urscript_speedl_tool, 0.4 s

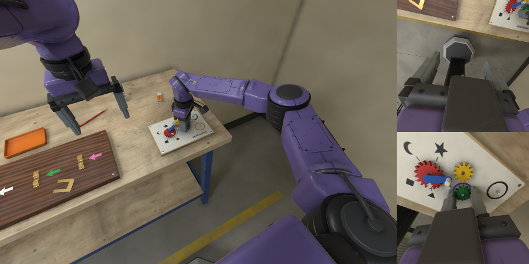R -55 587 534, 0 100 0, 32 0 95, 33. L -216 299 292, 0 100 0, 88 0 48, 94. Camera 612, 0 76 65, 100 0 0

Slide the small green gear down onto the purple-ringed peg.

speedl(in_tool([-0.001, -0.002, 0.002, 0.00, 0.00, 0.00]), a=5) # right
rq_move(125) # right
speedl(in_tool([0.000, 0.000, 0.000, 0.00, 0.00, 0.00]), a=5) # left
rq_move(0) # left
